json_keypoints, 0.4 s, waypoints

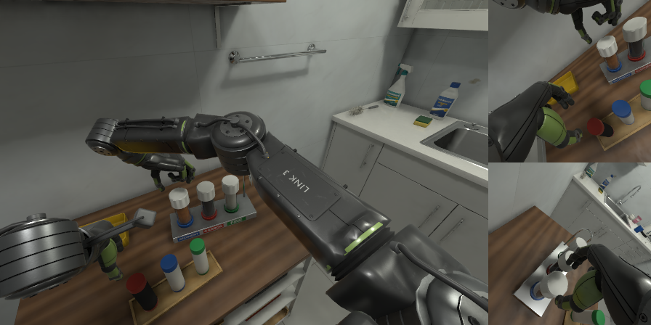R 587 -113 212, 1 -2 -100, -1 -100 2, 61, tips 15 9 125, 24 85 125, 6 85 126, -10 40 66, -21 39 59. L 416 60 213, 0 0 -100, -100 0 0, 47, tips 15 -16 124, 24 -77 125, 7 -78 125, -10 -40 66, -21 -39 60. Base. Head -32 36. Camera 98 -46 618, 68 -43 -59, -53 -85 0
{"right": {"points": [585.9, -110.8, 332.3, 587.2, -72.3, 211.7, 586.6, -152.9, 213.0], "thumb": [15.1, 8.9, 124.5], "index": [23.6, 84.6, 125.2], "middle": [6.2, 84.5, 125.6], "ring": [-9.8, 39.8, 66.1], "little": [-21.5, 39.0, 59.5]}, "left": {"points": [415.9, 60.3, 332.5, 382.3, 60.3, 212.6, 449.0, 60.4, 212.5], "thumb": [15.0, -15.9, 124.3], "index": [23.5, -77.4, 125.5], "middle": [6.5, -77.8, 125.3], "ring": [-9.7, -40.5, 65.7], "little": [-20.8, -38.8, 59.6]}, "base": [0.0, 0.0, 0.000], "head": [-0.564, 0.633]}

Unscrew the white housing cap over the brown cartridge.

{"right": {"points": [584.8, -110.9, 286.5, 586.2, -72.4, 165.9, 585.7, -152.8, 167.1], "thumb": [15.3, 9.1, 124.4], "index": [23.6, 84.7, 125.2], "middle": [7.0, 84.7, 125.2], "ring": [-9.9, 39.9, 66.7], "little": [-21.2, 39.0, 60.0]}, "left": {"points": [415.5, 60.1, 333.1, 381.7, 60.1, 213.2, 448.8, 60.1, 213.0], "thumb": [15.2, -15.2, 124.5], "index": [22.8, -77.7, 125.5], "middle": [6.8, -78.1, 125.4], "ring": [-9.8, -40.7, 66.3], "little": [-20.6, -38.6, 59.2]}}
